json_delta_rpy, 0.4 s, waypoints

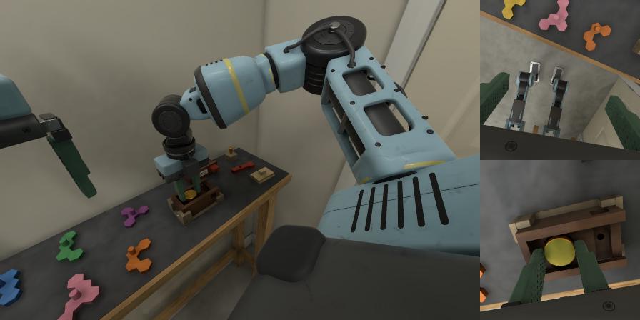R 503 -278 59, 0 0 -100, -17 -99 0, 34. L 431 -34 250, 0 0 -100, 0 -100 0, 110. Base. Camera 190 -72 393, 49 -68 -55, -81 -59 0

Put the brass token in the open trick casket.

{"right": {"position": {"x": -0.1, "y": 0.2, "z": -9.5}, "grip": 0.22}, "left": {"position": {"x": 0.1, "y": 0.1, "z": -0.1}}, "base": {"forward": 0.0, "left": 0.1, "turn_left": 0.0}}
